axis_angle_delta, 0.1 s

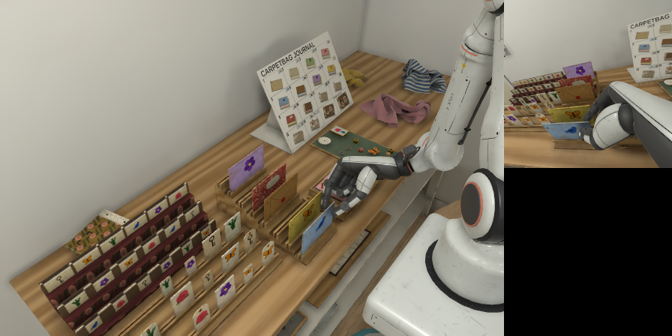R 402 -54 897, 11 75 -65, 99 -15 -1, 4, tips 21 48 177, 22 84 178, 9 62 105, -14 57 94, -31 56 84. Base. Camera 62 594 1634, 53 -55 -65, -74 -67 -3

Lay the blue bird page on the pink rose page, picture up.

position: 0.0 0.0 0.0; gripper: 0.0; thumb: 0.0 0.5 0.0; index: 0.1 -0.6 0.0; middle: 0.0 0.1 -0.1; little: 0.0 0.1 0.0
base: 0.0 0.0 0.0
